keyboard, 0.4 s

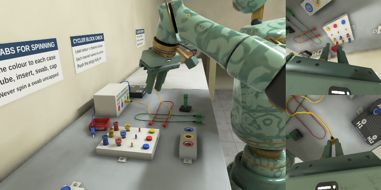R 77 275 1082, -13 98 -14, -73 0 68, 12. L 23 176 583, -24 92 32, -80 0 -59, 25. Base. Camera 397, -2 32 95, 100 5 0

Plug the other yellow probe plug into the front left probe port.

R> a67 r2 w33 k22 e6 j24 x12
